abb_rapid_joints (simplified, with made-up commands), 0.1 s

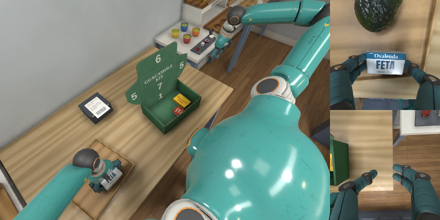R joints 69 123 -58 118 -72 66 -72, 378 -473 991, 19 0 -98, 1 -100 0, 34, tips 0 -26 145, 12 25 146, -12 25 147. L joints 105 86 -105 128 -93 62 -27, 379 282 848, 1 -1 -100, 0 -100 1, 81, tips 0 51 145, 12 -47 147, -12 -47 147. Torso joints 443. Base. Camera 104 239 1564, 37 -42 -83, -76 -65 -1
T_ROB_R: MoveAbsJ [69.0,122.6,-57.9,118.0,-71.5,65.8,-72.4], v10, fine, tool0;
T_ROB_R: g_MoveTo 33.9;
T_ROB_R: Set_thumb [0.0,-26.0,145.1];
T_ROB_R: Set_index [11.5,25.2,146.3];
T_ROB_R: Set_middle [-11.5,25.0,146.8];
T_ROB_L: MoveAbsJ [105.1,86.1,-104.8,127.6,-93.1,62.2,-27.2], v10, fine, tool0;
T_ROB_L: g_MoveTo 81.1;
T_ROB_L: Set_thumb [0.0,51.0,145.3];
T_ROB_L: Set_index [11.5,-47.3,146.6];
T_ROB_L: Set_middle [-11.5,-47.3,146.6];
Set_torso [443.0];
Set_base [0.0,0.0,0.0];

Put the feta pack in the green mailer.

T_ROB_R: MoveAbsJ [69.5,123.4,-57.6,118.2,-70.9,65.9,-72.8], v40, fine, tool0;
T_ROB_R: g_MoveTo 34.1;
T_ROB_R: Set_thumb [0.0,-26.0,145.0];
T_ROB_R: Set_index [11.5,25.3,146.3];
T_ROB_R: Set_middle [-11.5,25.5,146.7];
T_ROB_L: MoveAbsJ [110.8,87.9,-106.8,128.9,-90.0,63.6,-28.1], v300, fine, tool0;
T_ROB_L: g_MoveTo 66.1;
T_ROB_L: Set_thumb [0.0,44.5,145.3];
T_ROB_L: Set_index [11.5,-42.3,146.6];
T_ROB_L: Set_middle [-11.5,-41.4,146.6];
Set_torso [439.9];
Set_base [-0.1,-0.1,0.0];
